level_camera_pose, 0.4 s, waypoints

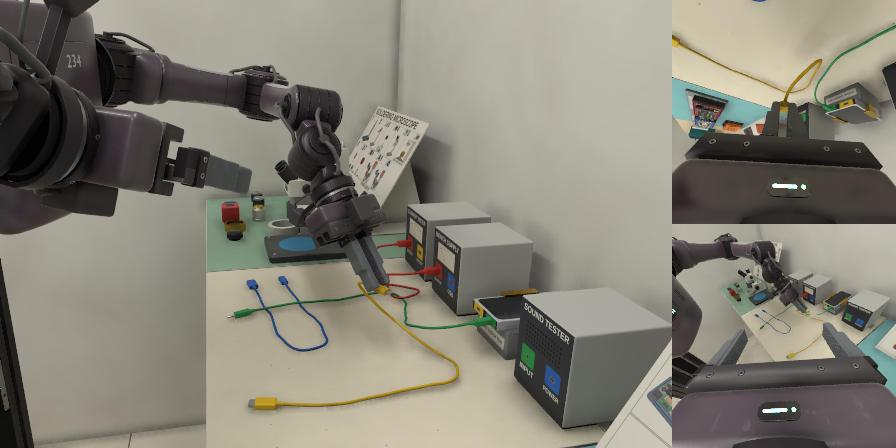R -133 96 463, 33 34 88, 93 7 -37, 110. L 57 316 750, 43 79 -44, 72 0 70, 12. Base. Camera 433, 0 30 96, 100 0 0
R467524366533534588593507463110 L514579438543579456572500570012 B500500500

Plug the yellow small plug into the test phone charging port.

L522579440558579479534500594000
